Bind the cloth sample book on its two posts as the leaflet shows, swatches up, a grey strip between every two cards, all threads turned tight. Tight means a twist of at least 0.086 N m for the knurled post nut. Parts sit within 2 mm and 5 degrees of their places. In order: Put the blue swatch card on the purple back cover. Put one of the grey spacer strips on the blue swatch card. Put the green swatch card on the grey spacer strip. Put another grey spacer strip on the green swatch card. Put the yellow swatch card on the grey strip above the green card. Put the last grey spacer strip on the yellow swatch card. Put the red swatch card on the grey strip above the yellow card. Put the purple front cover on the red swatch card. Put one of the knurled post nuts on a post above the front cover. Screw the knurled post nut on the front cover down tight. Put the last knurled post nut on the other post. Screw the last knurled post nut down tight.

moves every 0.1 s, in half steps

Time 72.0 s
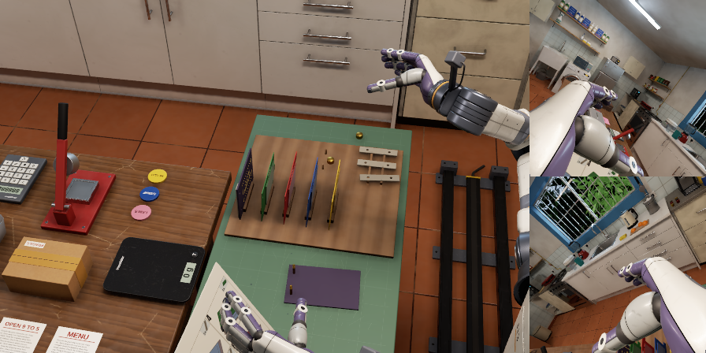C545 R547709528409522534534498594096t515488623i521606624m504606625r487607622l472604602e635754521 L490723399480510598593534515096t515512623i521394624m504394625r487393622l472396602e529803321

hold
R500494500 L500494500
R500482500e500482500 L500482500e500482500
R500464500e500464500 L500464500e500464500
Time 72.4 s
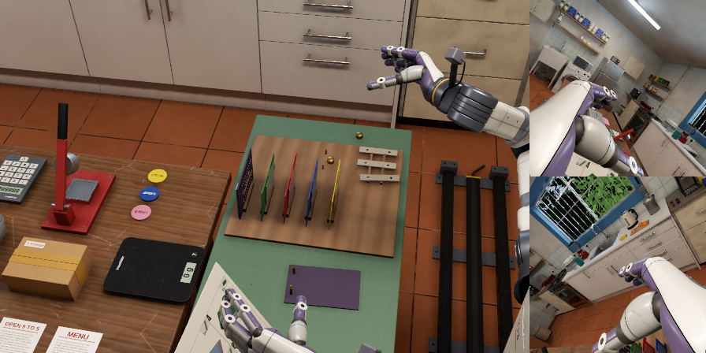C545 R547707528409522534534498594096t515488623i521606624m504606625r487607622l472604602e634753521 L490720399480511598593534515096t515512623i521394624m504394625r487393622l472396602e529801322

R500452500e500452500 L500452500e498452501
R502446499e497450502 L502446499e495448503
R500448500e498450501 L500448500e497450502
R500456500e502456499 L500456500e502456499
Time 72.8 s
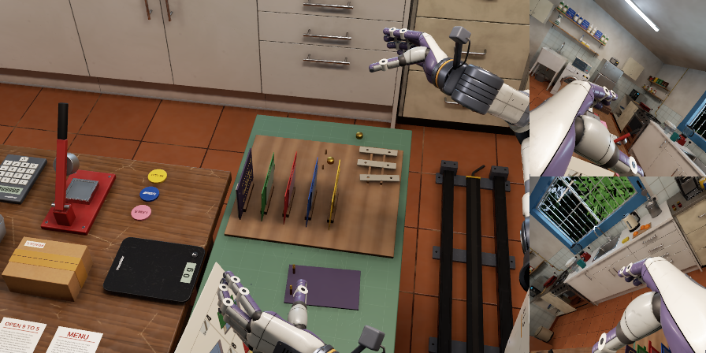C545 R547696528409522534535498594096t515488623i521606624m504606625r487607622l472604602e634742521 L490709399481510598593534515096t515512623i521394624m504394625r487393622l472396602e528791322

R500472500e506468499 L500472500e509468495
L500486500e507484496
R500498500
hold
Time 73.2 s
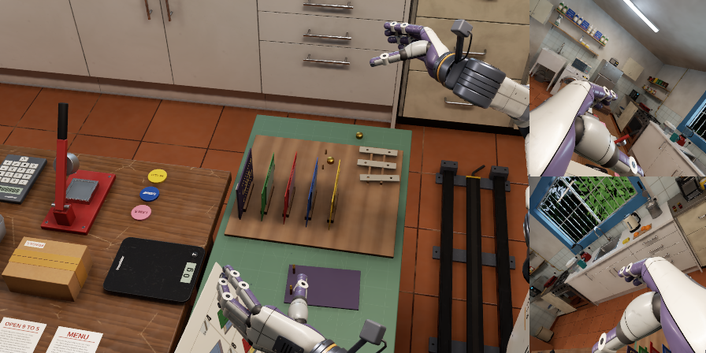C545 R548693528409522534534498594096t515488623i521606624m504606625r487607622l472604602e635738521 L490707399480511597593534515096t515512623i521394624m504394625r487393622l472396602e529787321

hold
hold
hold
B500495500
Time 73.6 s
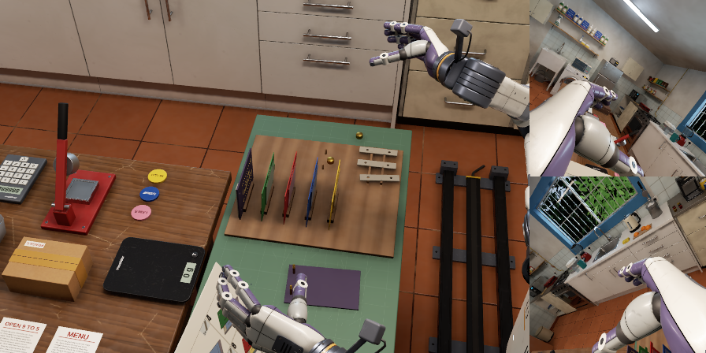C545 R548693528409522534534498594096t515488623i521606624m504606625r487607622l472604602e635738521 L490707399480510598593534515096t515512623i521394624m504394625r487393622l472396602e529787321

B500483500
B500468500
B500455500
B500446500
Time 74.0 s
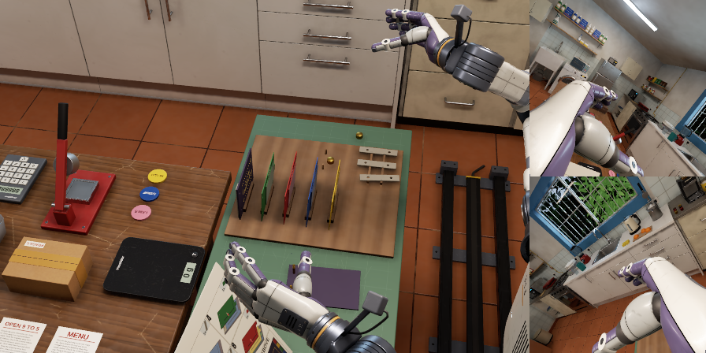C545 R550693543409522534535498594096t515488623i521606624m504606625r487607622l472604602e637738533 L493707413481510598593534515096t515512623i521394624m504394625r487393622l472396602e531787333

B500446500
B500451500
B500461500
B500475500
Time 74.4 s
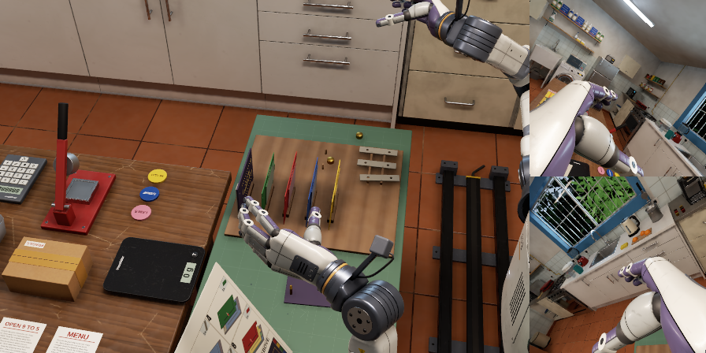C545 R555694564409522534534499594096t515488623i521606624m504606625r487607622l472604602e641738554 L497707435480511597593535515096t515512623i521394624m504394625r487393622l472396602e536787355

hold
hold
hold
hold
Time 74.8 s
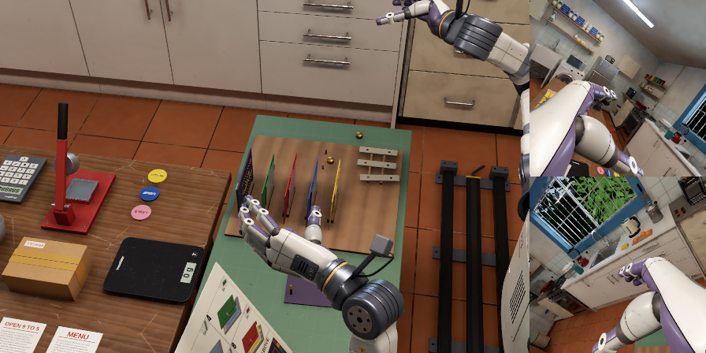C545 R555693563409522534534498594096t515488623i521606624m504606625r487607622l472604602e642738557 L497707434480510598593534515096t515512623i521394624m504394625r487393622l472396602e536787357

hold
hold
hold
hold
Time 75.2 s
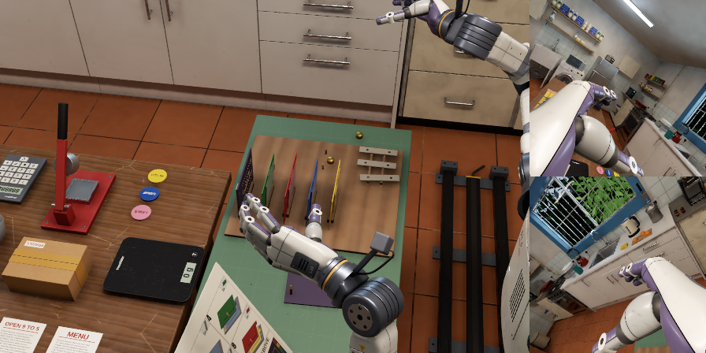C545 R555693564409522534534498594096t515488623i521606624m504606625r487607622l472604602e642738557 L497707435480511598593534515096t515512623i521394624m504394625r487393622l472396602e536787357

hold
hold
hold
hold
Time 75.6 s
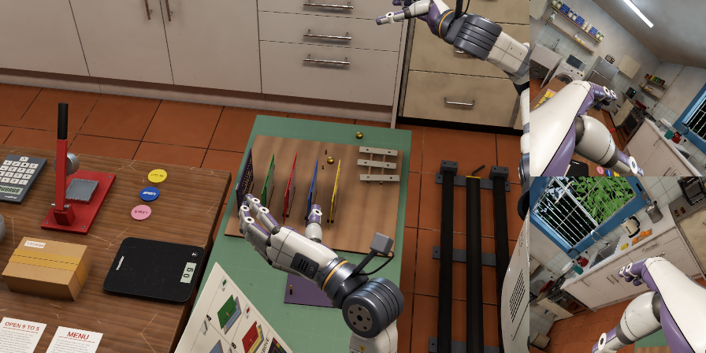C545 R555693564409522534535498594096t515488623i521606624m504606625r487607622l472604602e642738557 L497707434480511598593534515096t515512623i521394624m504394625r487393622l472396602e536787357

Ri501500500r500489501l500498501
Ri502500500m501500500r500458494l502476507
Rm502500500r502436467l506446496
Ri502500500m502500500r503448447l507438468
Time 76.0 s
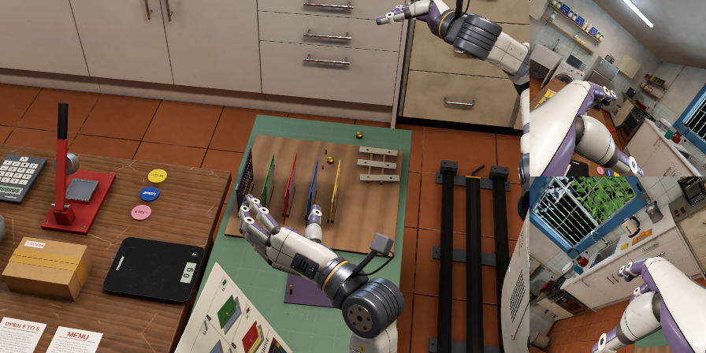C545 R555693564409522534534498594096t515488623i523605624m505606625r488564615l474579609e642738557 L497707434480510598593534515096t515512623i521394624m504394625r487393622l472396602e536787357

Rr502477454l504461454
Rr501496475l502488462
Rr500500493
Rt500501500i500499500m500499500r500500497l501500495
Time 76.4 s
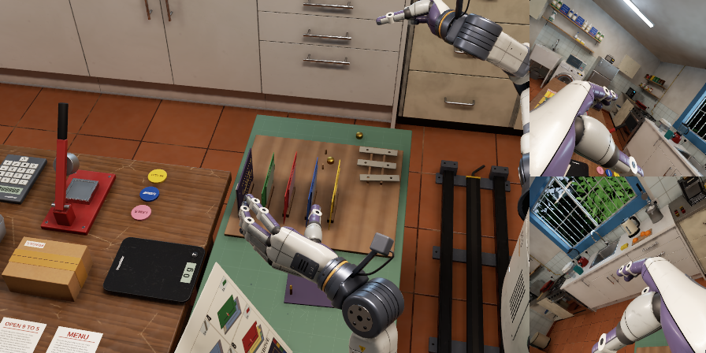C545 R555693564409522534535498594096t515488623i524605624m506606625r490540568l479539561e642738557 L497707434480510598593534515096t515512623i521394624m504394625r487393622l472396602e536787357

R497506499502498496500t500512501i500485501m500488500r500500498l500500498
R493518500508494490500
R486540499518486480500t500514501i500487500m500488500l500500499
R478562499528476469500t500512500i500489500m500488500
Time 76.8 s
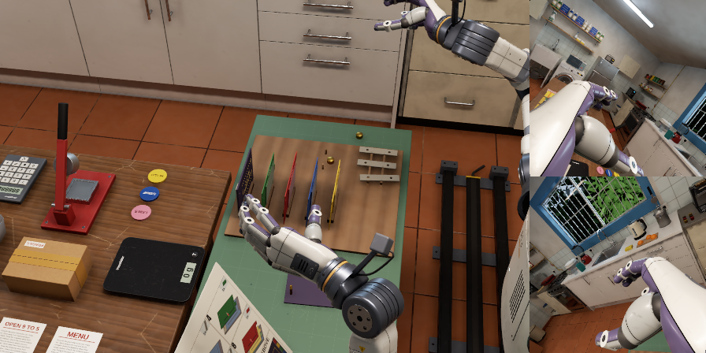C545 R552699563409528530527487595074t515502624i524589625m506593625r490540566l478539560e644742556 L497707434480510598593534515096t515512623i521394624m504394625r487393622l472396602e536787357

R471580499536470459500t500513500i500488500m500488500
R467592499542466454500t500513500i500488500m500488500
R465596496544464450500t500512500i500488500m500488500e546546472
R464596494543462451500t500510500i500490500m500488500e546528475
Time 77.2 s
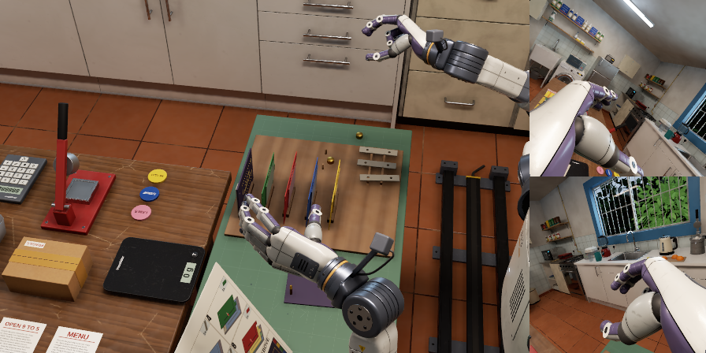C545 R546718562416551520494455589044t515517624i524574625m506578625r490540566l478539560e652753551 L497707434481511598593534515096t515512623i521394624m504394625r487393622l472396602e536787357

R463598492544462450500t500509500i500495500m500490500e541512480
R462598495546462452500t500502500i500497500m500495500e531500486
R461598493544462450500t500503500m500497500e516488495
R461600493544464450500i500497499m500498499e501490502
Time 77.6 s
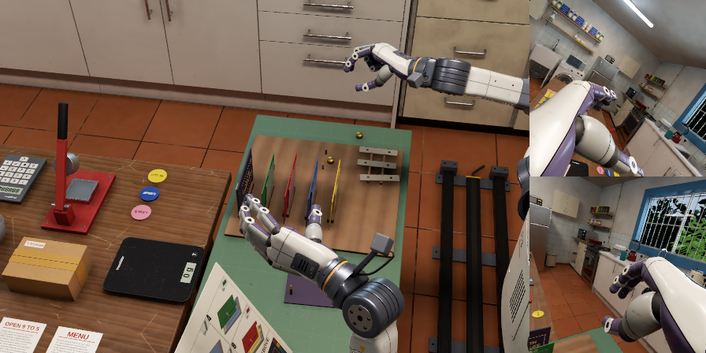C545 R539739561433572520454439565032t515522624i524570625m506570625r490540566l478539560e658754548 L497707434480511598593534515096t515512623i521394624m504394625r487393622l472396602e536787357

R460600492544464450500t501511498i499494499m500494498r500501498l501500498e489484509
R460600492544462450500t500504499i500498499m500498499r500501500l501500500e480480514
R460602492544462450500t500499500i500502501m500501501r500500501e469476519
R460600492544464450500l500500501e461468524
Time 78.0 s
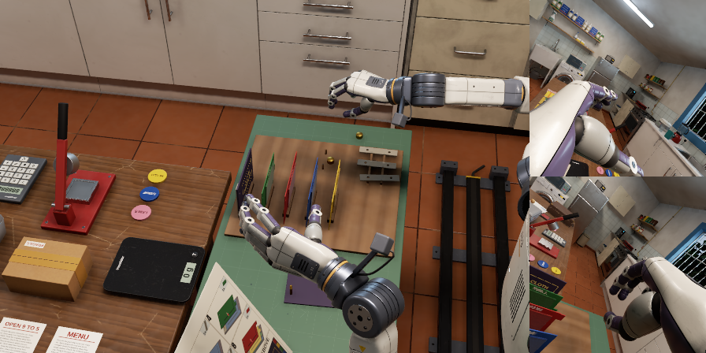C545 R531761560455584530420447529027t515526624i524568625m506568625r490540566l479539560e654750551 L497707434480511598593534515096t515512623i521394624m504394625r487393622l472396602e536787357

R462598490544464450500e448458527
R461600489544464450500
R463598489542464454500
R464590491540466457500
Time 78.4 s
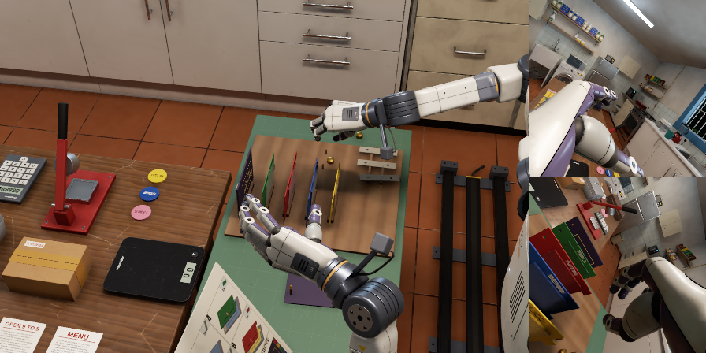C545 R525779558473585546404471497030t515524624i524569626m506569625r490540566l479539560e642738557 L497707434480511597593534515096t515512623i521394624m504394625r487393622l472396602e536787357

R473572493532474464500
R482548494521484476500
R492526498511492487500e466470502
Re488482500
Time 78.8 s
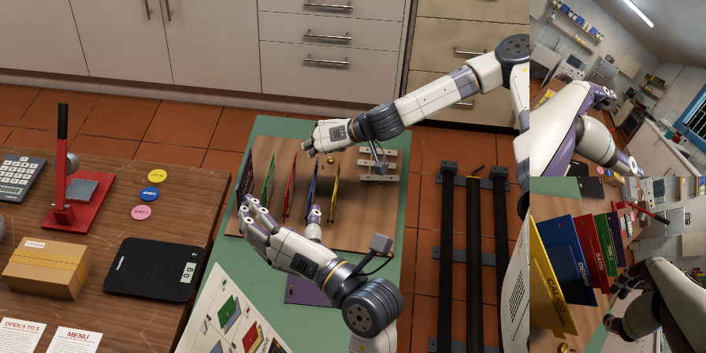C545 R521790558482580557402492480030t515524624i524569626m506569625r490540566l479539560e629728559 L497707434480510598593534515096t515512623i521394624m504394625r487393622l472396602e536787357

hold
hold
hold
Rt500509500i497511500m498510500
Rt501523497i497516500m498513500
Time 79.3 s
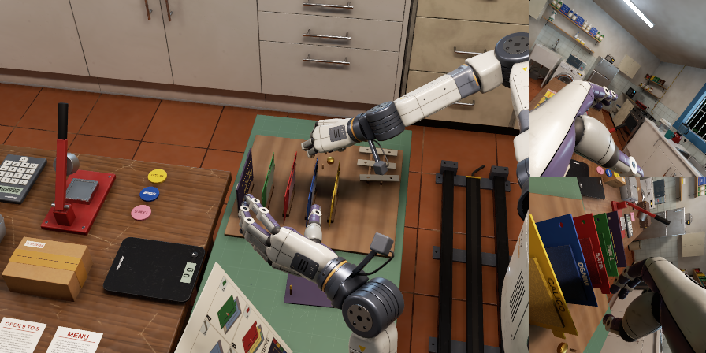C545 R521790558482580557402492480031t515525624i523571626m506571626r490540566l479539560e629727559 L497707434480511598593534515096t515512623i521394624m504394625r487393622l472396602e536787357

Ri498516500m498513500
Ri499510500
hold
hold
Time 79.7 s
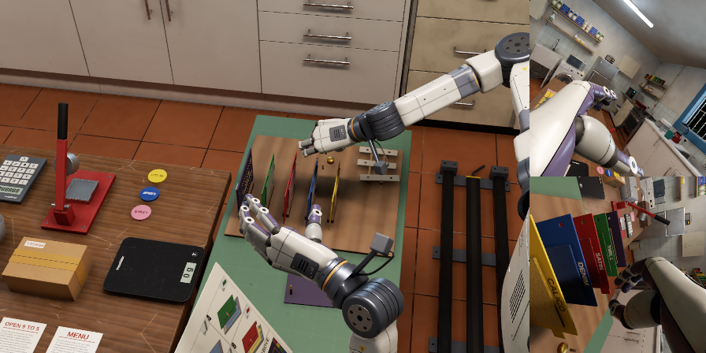C545 R521790558482580557402492481024t516546621i521587626m504583626r490540566l479539560e629727559 L497707434480511598593534515096t515512623i521394624m504394625r487393622l472396602e536787357

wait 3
R499506498
R498514497
R500526496
R500536496e479486501
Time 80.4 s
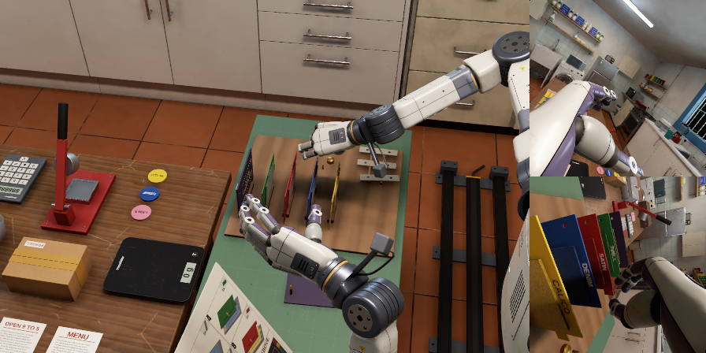C545 R521793557482580557402492481024t516547621i521588626m504584626r490540566l479539560e627726559 L497707434480511598593534515096t515512623i521394624m504394625r487393622l472396602e536787357

R499540494501498502500e474482499
R497538495e471480499
R498532497e476486498
R499522498e480488498
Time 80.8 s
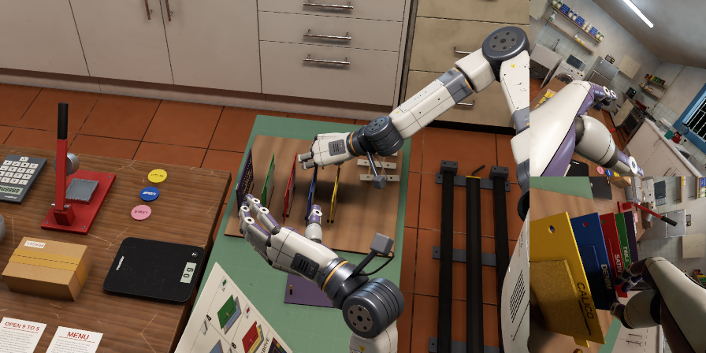C545 R521800556481580557402491480024t516547621i521588626m504584626r490540566l479539560e622723559 L497707434480511598593534515096t515512623i521394624m504394625r487393622l472396602e536787357

R500516500e486490499
R501508502e490492499
hold
R500502500
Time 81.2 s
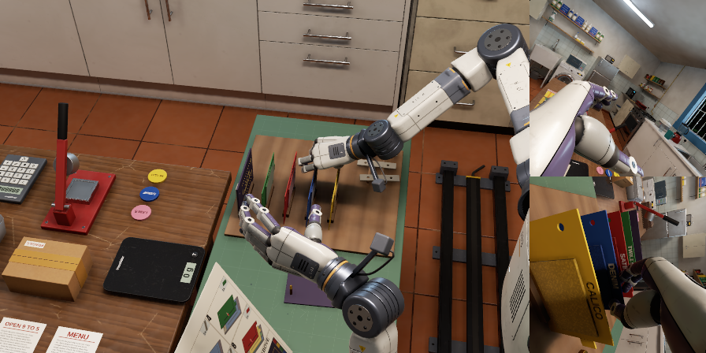C545 R521803556481580557402491480024t516547621i521588626m504584626r490540566l479539560e619721558 L497707434480510598593534515096t515512623i521394624m504394625r487393622l472396602e536787357

hold
hold
hold
Rt503514493i500487500m500491501
Ri502492501m499494502
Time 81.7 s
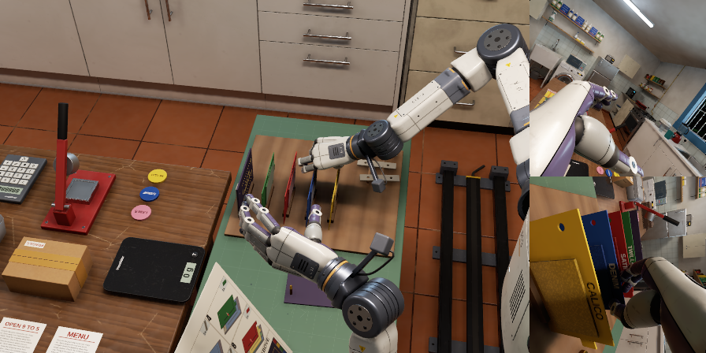C545 R521803556481580557402491480020t517549620i521586626m504582626r490540566l479539560e619721558 L497707434480511598593534515096t515512623i521394624m504394625r487393622l472396602e536787357

Ri502487500m500488498
Ri501487499m500488497
Rt501502499m501488497
Ri500488497m500490497
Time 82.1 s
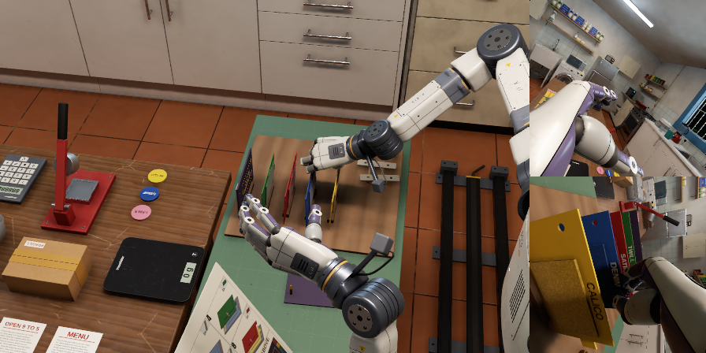C545 R521803556481580557402491480000t519559615i522572626m504568624r490540566l479539560e619721558 L497707434480510598593534515096t515512623i521394624m504394625r487393622l472396602e536787357

Rt501504497i500488497m500489496
Rt502506495i500488497m500489495
Rt502509493i500488497m501489495
Rt502512491
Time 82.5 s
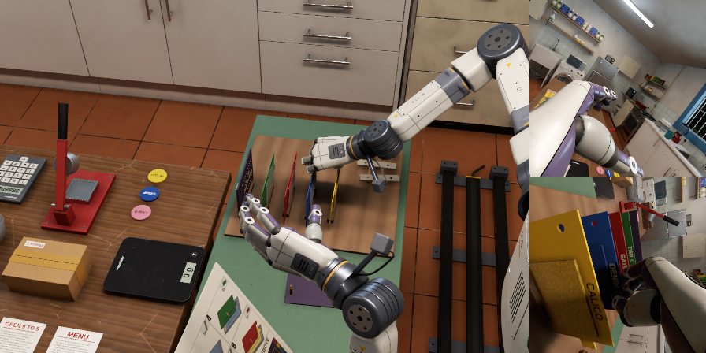C545 R521803556481580557403491480000t520558615i524569625m504564623r490540566l479539560e619721558 L497707434480510598593534515096t515512623i521394624m504394625r487393622l472396602e536787357

Rt501515491
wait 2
R500496500
R500490500
R498474501
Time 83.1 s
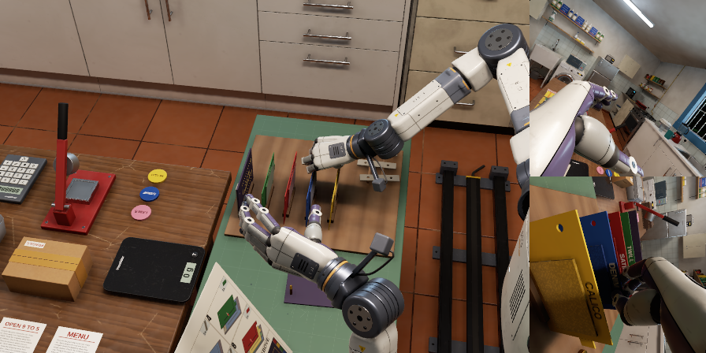C545 R521802556481580557403491480000t520559615i524570626m504565623r490540566l479539560e620721558 L497707434480511598593534515096t515512623i521394624m504394625r487393622l472396602e536787357

R500456500
R500436500
R500424500
R500422500
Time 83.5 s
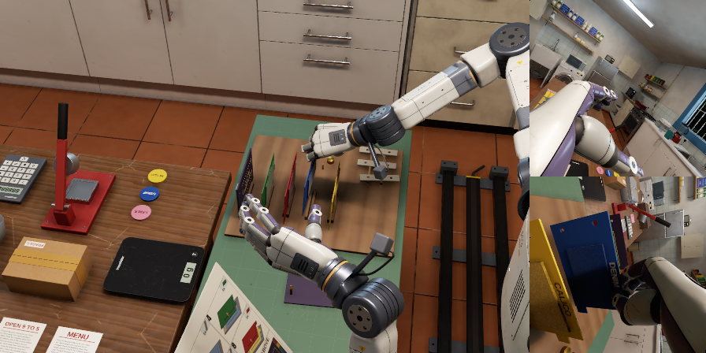C545 R521790556481580557403491480000t520559615i524570626m504564623r490540566l479539560e626721558 L497707434481510598593534515096t515512623i521394624m504394625r487393622l472396602e536787357

R502426499
R502446499
R500466500
R498484501
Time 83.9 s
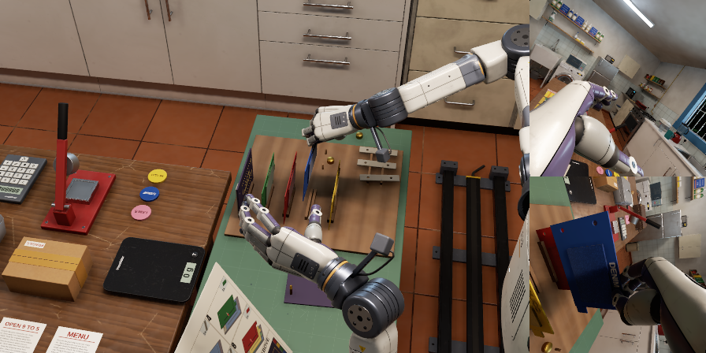C545 R521779556481580557403491480000t520559615i524570626m504564623r490540566l479539560e630722558 L497707434481510598593534515096t515512623i521394624m504394625r487393622l472396602e536787357

hold
R500498500
hold
hold
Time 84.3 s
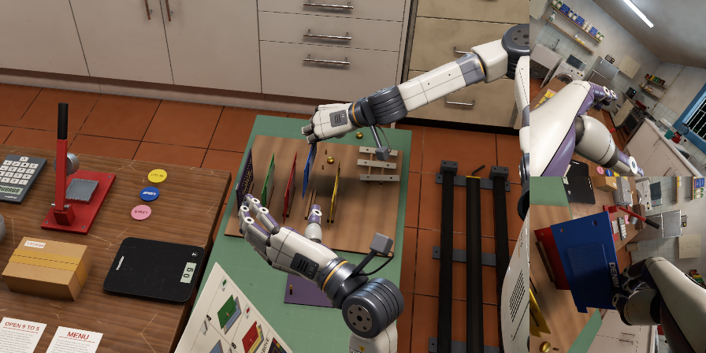C545 R521778556481580557403491480000t520559615i524570626m504564623r490540566l479539560e630721558 L497707434480511598593534515096t515512623i521394624m504394625r487393622l472396602e536787357

hold
R501496506500502500500
R506490513501504502500
R510484520501506502500
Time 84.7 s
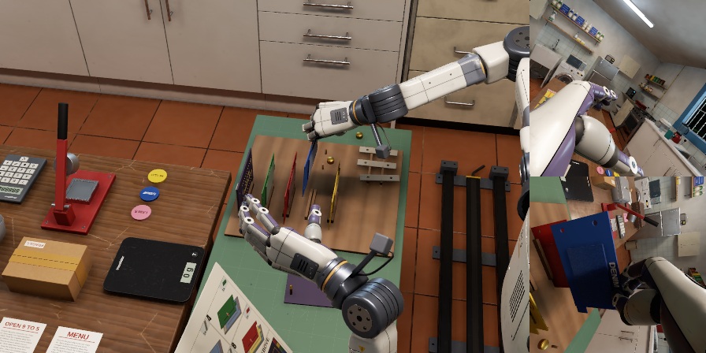C545 R521776558481580558402490481000t520559615i524570626m504564623r490540566l479539560e631723558 L497707434481510598593534515096t515512623i521394624m504394625r487393622l472396602e536787357

R512482521504506502500
R512480521503506501500
R510482513500506500500e512568497 Le500500500
R506482506e504574495
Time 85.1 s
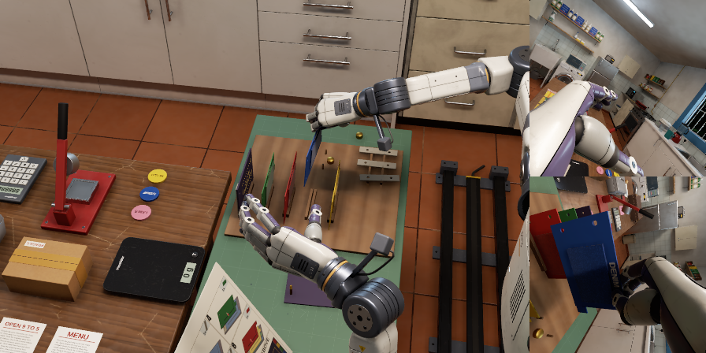C545 R524772561483579559402490485000t520559615i524570626m504564623r490540566l479539560e635735558 L497707434481511598593534515096t515512623i521394624m504394625r487393622l472396602e536787357

R499482494500500500500e491574494
R494484487499496498500e484566493
R489486481499494498500e475554494
R488486479499492498500e473544493
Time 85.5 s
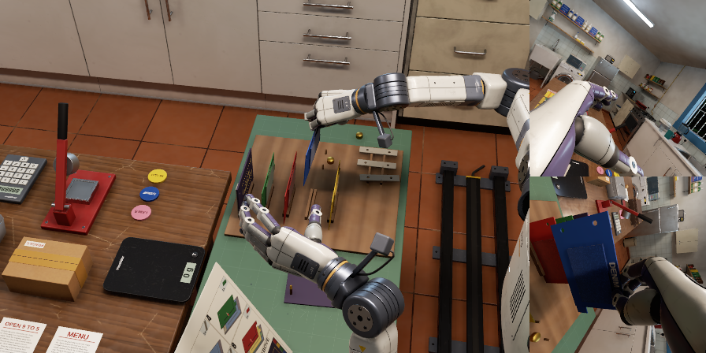C545 R522769559482580558402491482000t520559615i524570626m504564623r490540566l479539560e632749557 L497707434480511598593534515096t515512623i521394624m504394625r487393622l472396602e536787357

R489488481499494498500e478534495
R493492488e484524496
R496498493500498500500
R499500498
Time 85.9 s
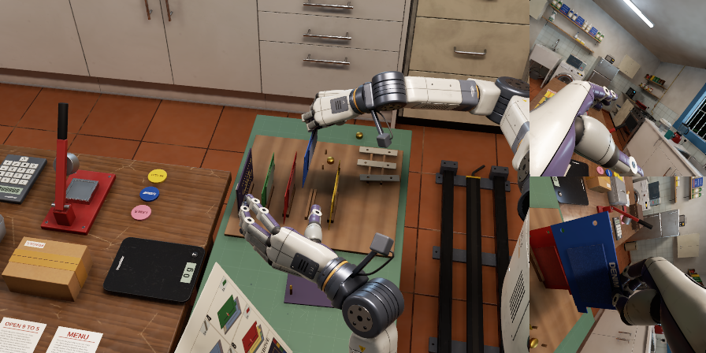C545 R521768556481580557402491480000t520559615i524570626m504564623r490540566l479539560e629754556 L497707434480511598593534515096t515512623i521394624m504394625r487393622l472396602e536787357

hold
hold
hold
R500498493495504496500
R500496484490510492500
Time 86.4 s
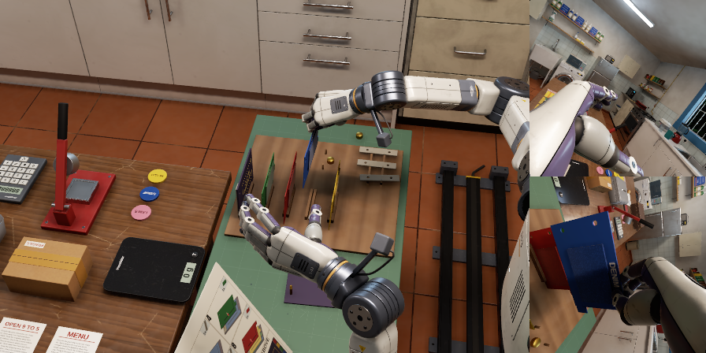C545 R521768555483581556402493482000t520559615i524570626m504564623r490540566l479539560e628754556 L497706434480511598593534515096t515512623i521394624m504394625r487393622l472396602e536787357

R496494467482518485500
R495494454474526481500
R494492440468532475500
R494496436467534469500
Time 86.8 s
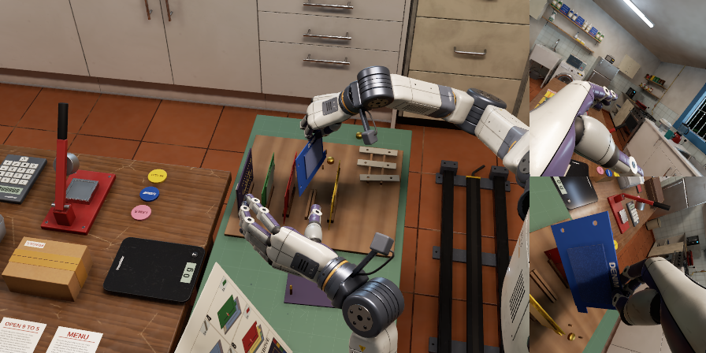C545 R521767545506591540400506501000t520559615i524570626m504564623r490540566l479539560e612760553 L497707434480511597593534515096t515512623i521394624m504394625r487393622l472396602e536787357

R495500433466534467500e395496477
R495506433464536468500e419472486
R498510436465536470500e439462492
R498518436465536470500e451466492
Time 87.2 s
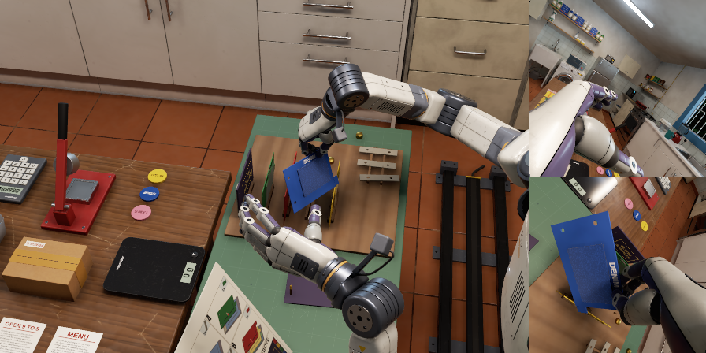C545 R521768532531594516406528519000t520559615i524570626m504564623r490540566l479539560e594756550 L497707434480510598593534515096t515512623i521394624m504394625r487393622l472396602e536787357

R497524437465536470500e461470493
R497530437465536470500e468474494
R498534438465536470500e476478496
R500540437463536469500e481482495
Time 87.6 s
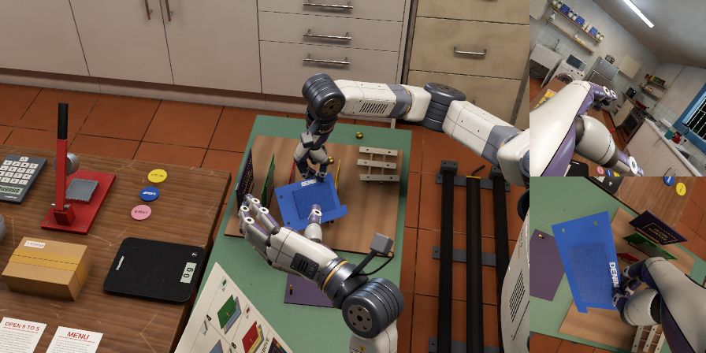C545 R522774517551584483421553531000t520559615i524570626m504564623r490540566l479539560e587751549 L497707434480510598593534515096t515512623i521394624m504394625r487393622l472396602e536787357

R500546437464536471500e486486497
R501550439464536471500e492492498
R502556438465536470500e494512494
R501562436465538470500e496532489
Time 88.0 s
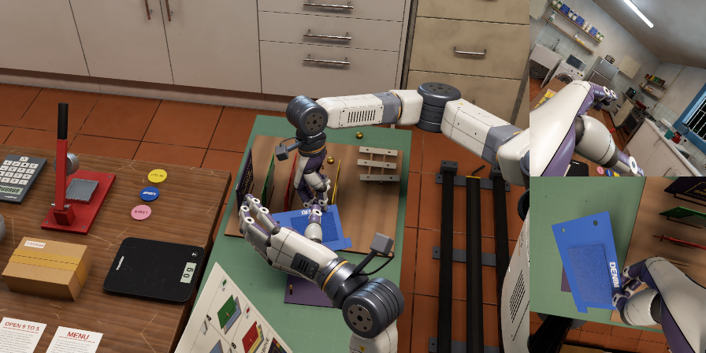C545 R522785501559560446448579531000t520559615i524570626m504564623r490540566l479539560e584750548 L497707434480511598593534515096t515512623i521394624m504394625r487393622l472396602e536787357

R503570435465536470500
R504572437464536471500
R505572439467534473500
R505566446471530475500
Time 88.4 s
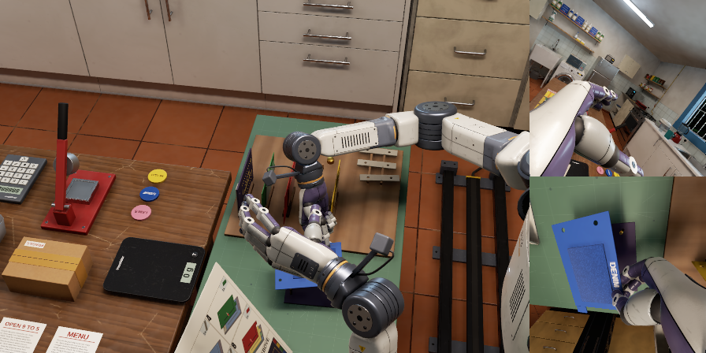C545 R523798487552532421473594520000t520559615i524570626m504564623r490540566l479539560e585760544 L497707434480511598593534515096t515512623i521394624m504394625r487393622l472396602e536787357

R502548461480522482500
R502532476487514489500
R502516487494508494500
hold
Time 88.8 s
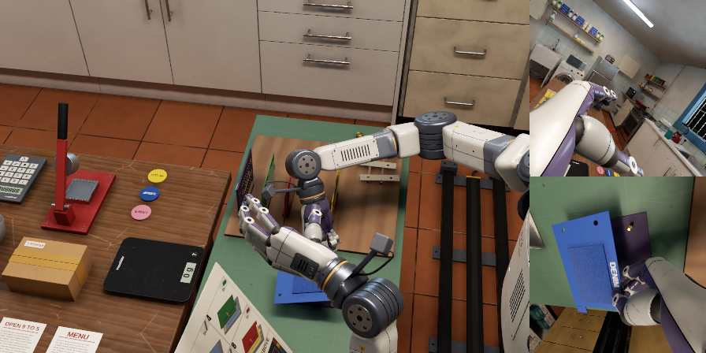C545 R523804482546521414482597514000t520559615i524570626m504564623r490540566l479539560e586766542 L497707434480511598593534515096t515512623i521394624m504394625r487393622l472396602e536787357

R500500500
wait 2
R503502505499500503500
R508504509498500504500
R515506517498500504500
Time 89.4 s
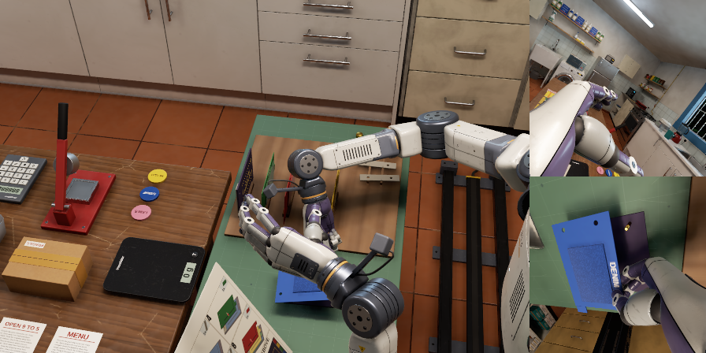C545 R524804483546521414480597513000t520559615i524570626m504564623r490540566l479539560e587766543 L497707434481510598593534515096t515512623i521394624m504394625r487393622l472396602e536787357

R521508523496500505500
R525510529495502508500
R526514531495502508500
R523514526497502507500
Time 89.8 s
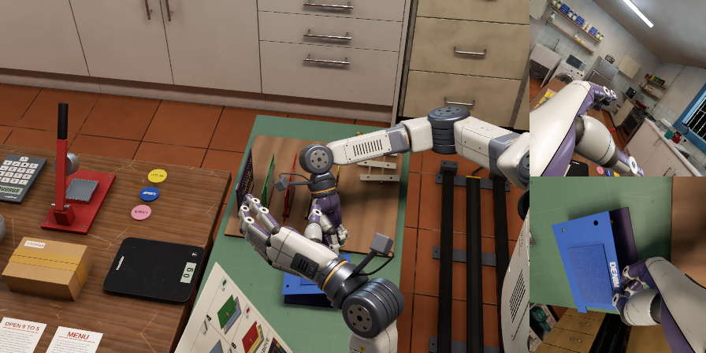C545 R528806488544521413477597511000t520559615i524570626m504564623r490540566l479539560e594766546 L497707434481510598593534515096t515512623i521394624m504394625r487393622l472396602e536787357

R516512518499500505500
R509512511499500503500
R503512505498500501500
R500514500
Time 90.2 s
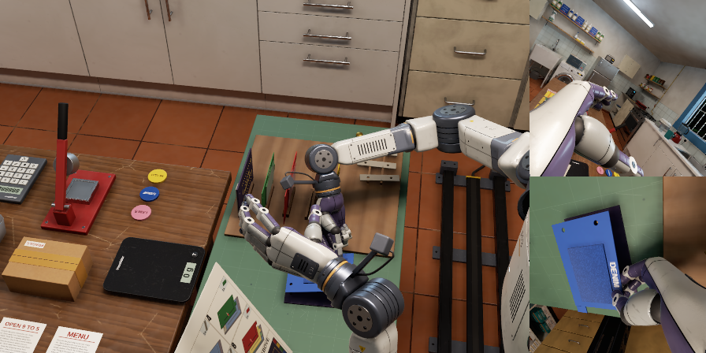C545 R530809491543520412474596510000t520559615i524570626m504564623r490540566l479539560e598766547 L497707434480511598593534515096t515512623i521394624m504394625r487393622l472396602e536787357

R500514500500500500500
R500518500502500499500
R499520498
R497522499502500496500
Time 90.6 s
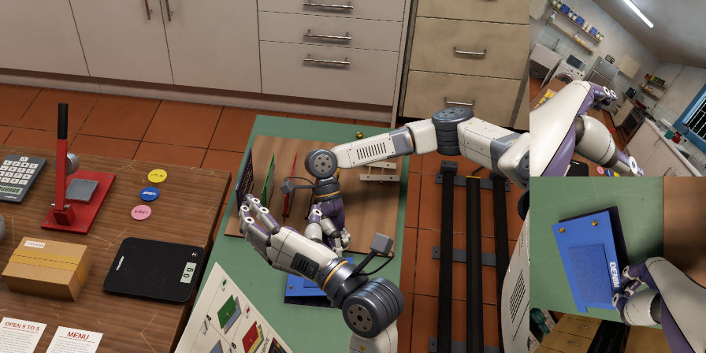C545 R530813491543521412475596510000t520559615i524570626m504564623r490540566l479539560e597767547 L497707434480511598593534515096t515512623i521394624m504394625r487393622l472396602e536787357

R497520499
R497514499
R498510501502500499500
R500506500
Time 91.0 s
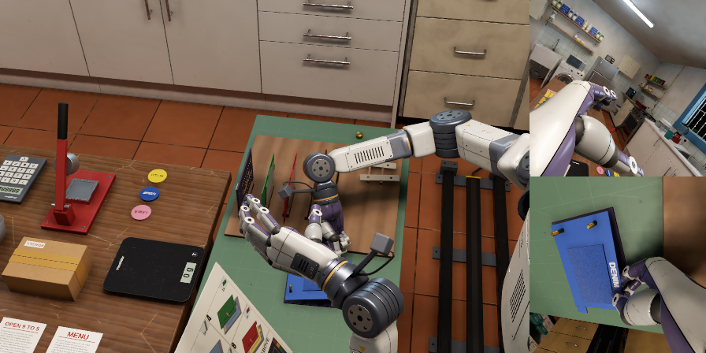C545 R530815491544522413476596512000t520559615i524570626m504564623r490540566l479539560e596768546 L497706434480510598593534515096t515512623i521394624m504394625r487393622l472396602e536787357

hold
R500502500
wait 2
Rt501507496i500494499m500495498
Rt499500500i500499500m500499500
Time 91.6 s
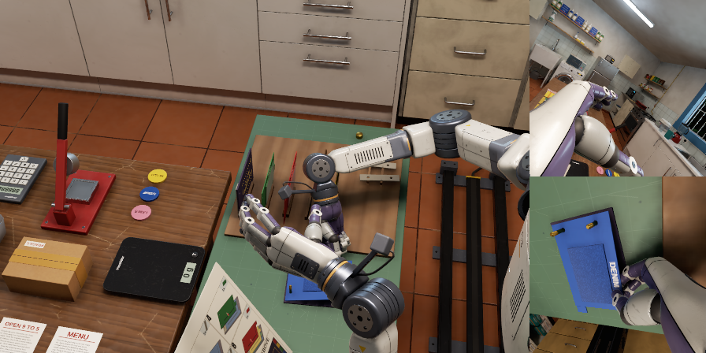C545 R530816491544522413476596513000t521559615i524570626m504564623r490540566l479539560e596768546 L497707434480510598593534515096t515512623i521394624m504394625r487393622l472396602e536787357

R501500502t500498500i500502500m500502500
R502500503t500496501i500504500m500504500
R503500505t498482504i500506499m500508500
R506500510500500500500t496470507m501508501
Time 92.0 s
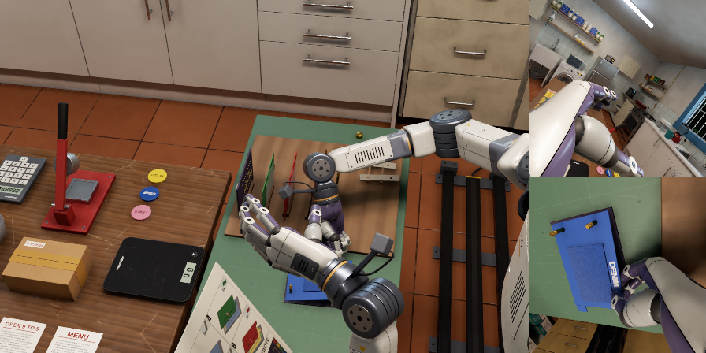C545 R530816491544522413476596512003t520554617i524575626m504568623r490540566l479539560e596768546 L497707434480510598593534515096t515512623i521394624m504394625r487393622l472396602e536787357

R511500514t496474507i500502500m502504502
R514500520498500501500t497483504
R514498524t498492502m502500501
R516492530m501497500
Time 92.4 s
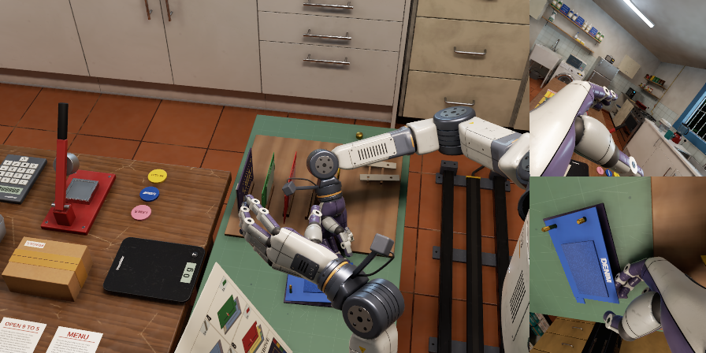C545 R533815495545523413476596513033t516527623i524577626m506573625r490540566l479539560e599767547 L497707434480510598593534515096t515512623i521394624m504394625r487393622l472396602e536787357

R515478533
R515462533t499499501m500497500
R510448529i500497499
R507442524i500494499e509468515
